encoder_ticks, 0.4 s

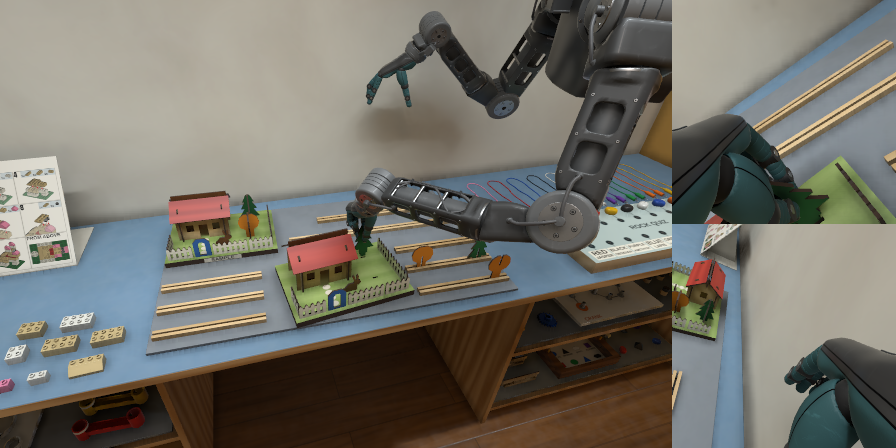R joints 11 19 -22 132 7 -101 30, 459 -160 356, 0 0 -100, 100 0 0, 96, tips 15 -12 123, 21 106 124, 4 106 125, -13 107 122. L joints 4 31 -25 94 53 -57 -42, 454 182 101, -1 2 -100, -53 85 2, 0, tips 16 -40 124, 22 -54 124, 4 -54 124, -10 -40 67. Torso joints 604. Base. Camera 310 996 705, 21 -80 -57, -96 -26 0
2178,2269,1797,3546,2125,905,2385,96,15,-12,123,21,106,124,4,106,125,-13,107,122,2097,2396,1762,3120,2648,1402,1568,0,16,-40,124,22,-54,124,4,-54,124,-10,-40,67,604,0,0,2048

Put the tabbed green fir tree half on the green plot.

2178,2269,1797,3546,2126,904,2385,96,15,-12,123,21,106,124,4,106,125,-13,107,122,2094,2391,1756,3114,2629,1415,1572,0,15,-53,120,21,-48,121,4,-48,121,-10,-40,66,604,0,0,2048
